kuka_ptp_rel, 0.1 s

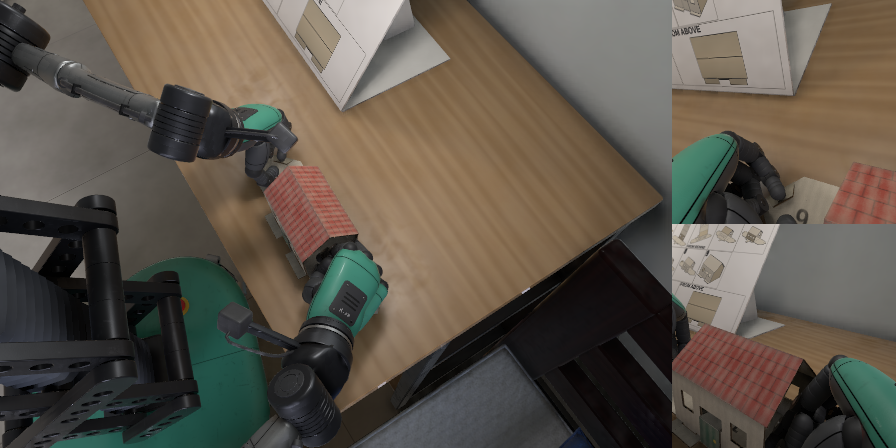R joints 4 40 -31 104 89 -30 -25, 404 -53 12, -4 64 -76, 82 46 34, 0, tips 21 44 80, 19 39 121, 6 43 74, -10 40 66, -22 39 60. L joints 8 19 -44 117 -16 -104 102, 372 94 3, 9 -20 -98, -54 -83 12, 5, tips 17 -33 106, 18 -62 108, 6 -43 74, -10 -40 66, -22 -39 59. Torso joints 298. Base. Camera 362 -306 659, 9 41 -91, 96 -28 -3

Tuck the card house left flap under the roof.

R: SET_index({index_x -1.0, index_y 0.0, index_z 0.0})
L: PTP_REL {A1 -0.03, A2 -0.08, A3 -0.08, A4 -0.24, A5 -0.08, A6 0.19, A7 0.11}
L: GRIP(4.3)
